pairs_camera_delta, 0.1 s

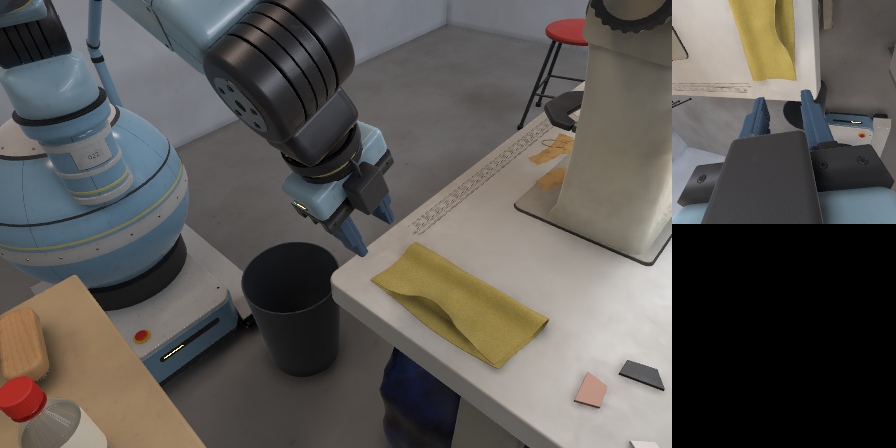R 35 4 501, 34 52 78, -63 74 -22, 38. Camera 1221, -8 -76 -64

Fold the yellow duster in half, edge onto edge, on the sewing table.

done
